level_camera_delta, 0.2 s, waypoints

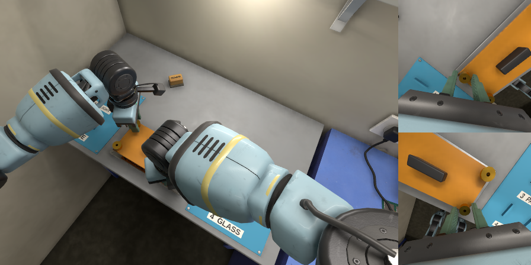R -39 568 155, -1 100 -1, 98 1 20, 32. L -159 568 321, 1 100 1, 1 0 -100, 32. Base. Camera 624, 4 89 46, 100 -4 0

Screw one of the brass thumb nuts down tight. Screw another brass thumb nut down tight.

R500500500500456501478 L499500500500457500478 B500500500
